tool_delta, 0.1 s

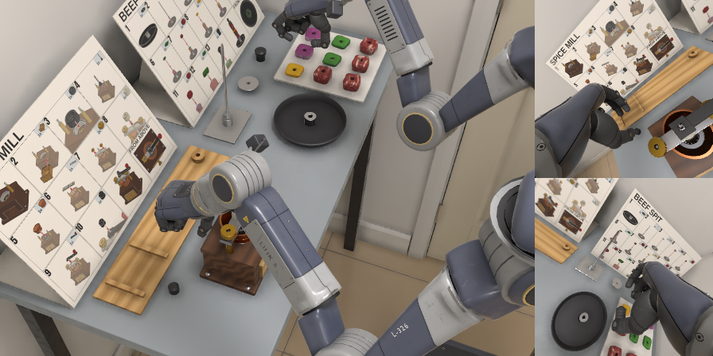R 62 915 1100, 0 100 0, -93 0 38, 22, tips 16 21 106, 17 73 108, 6 44 74, -10 40 66, -21 39 59. L -138 966 694, -1 100 1, 88 1 -48, 30, tips 15 -24 125, 24 -70 125, 6 -69 125, -10 -40 66, -21 -39 60. Base. Camera 1127, -1 77 64, 100 1 0

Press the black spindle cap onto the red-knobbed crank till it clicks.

R500500500500500500501t500500500i501500500m500500499r500500499l500500499 L471488536499499505501t500500500i499500500m500500500r500500500l500500500 B500500500
